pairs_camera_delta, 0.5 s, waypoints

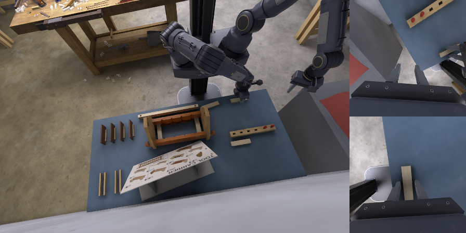R 419 -117 1022, 27 38 88, 14 89 -43, 38. L 613 -127 823, 10 41 91, -89 -37 27, 38. Base. Camera 947, -10 -41 -90

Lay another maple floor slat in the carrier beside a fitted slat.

R: position x=+4 y=+4 z=+11 rotation rx=+0.0 ry=+0.1 rz=+0.0 grip=-38 | L: position x=+0 y=+0 z=+0 | base forward=+0 left=+0 turn_left=+0.0
